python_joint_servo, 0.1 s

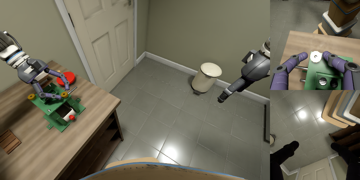R joints 149 53 -127 137 -76 31 56, 271 -335 256, 0 0 -100, -35 94 0, 69, tips 0 -43 146, 0 42 147. L joints 102 36 -113 70 -72 50 98, 410 241 173, -27 -52 -81, -88 48 -2, 31, tips 0 24 146, 0 -23 147. Torso joints 591. Base. Camera 91 -10 571, 59 -7 -80, -13 -99 0
right.servo_j([2.598, 0.930, -2.211, 2.384, -1.327, 0.545, 0.974])
right.gripper.move(0.069)
right.move_thumb(0.000, -0.043, 0.146)
right.move_index(0.000, 0.042, 0.147)
left.servo_j([1.788, 0.623, -1.977, 1.218, -1.256, 0.874, 1.708])
left.gripper.move(0.031)
left.move_thumb(0.000, 0.024, 0.146)
left.move_index(0.000, -0.023, 0.147)
torso.move(0.591)
base.move(0.000, 0.000, 0.000)

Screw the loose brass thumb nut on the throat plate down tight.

right.servo_j([2.600, 0.931, -2.210, 2.385, -1.328, 0.546, 0.974])
left.servo_j([1.826, 0.681, -1.931, 1.412, -1.213, 0.692, 1.933])
left.move_thumb(0.000, 0.025, 0.146)
left.move_index(0.000, -0.023, 0.146)
